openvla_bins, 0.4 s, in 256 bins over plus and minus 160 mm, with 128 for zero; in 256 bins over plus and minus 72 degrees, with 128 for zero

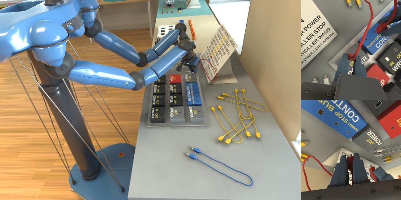R 266 -181 1292, 39 44 81, -77 -32 55, 15. L 276 -250 1381, 37 92 15, -84 40 -36, 15. Base. Camera 807, -9 -80 -60

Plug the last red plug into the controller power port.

133 160 151 128 128 128 1 133 160 151 129 127 132 0 128 128 128
